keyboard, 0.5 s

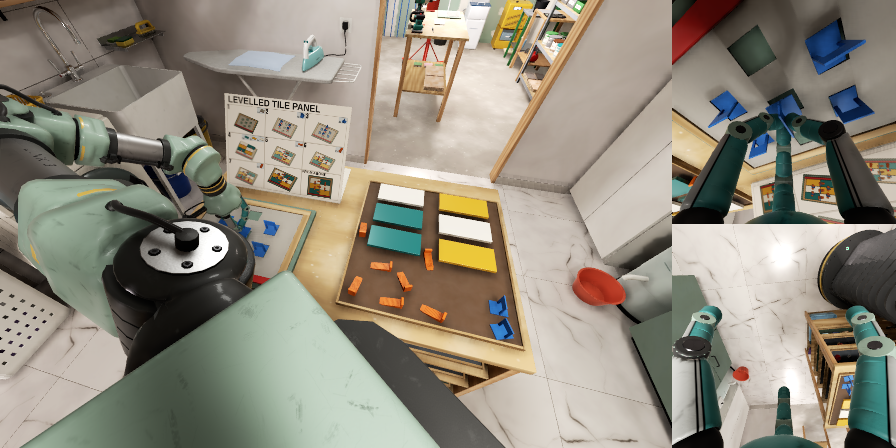R 554 374 -231, 0 100 0, -65 0 76, 142, tips 0 -82 147, 71 41 147, -71 41 147. L -278 572 480, 8 99 7, -97 6 25, 1, tips 0 10 147, 6 -4 146, -7 -4 146. Base. Head 50 50. Camera 641, 0 77 64, 100 0 0

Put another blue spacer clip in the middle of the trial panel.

L> a3 f8 s2 i1 q1 j1 x1 thumb 1 -1 0 index 1 0 1 middle 0 1 -1
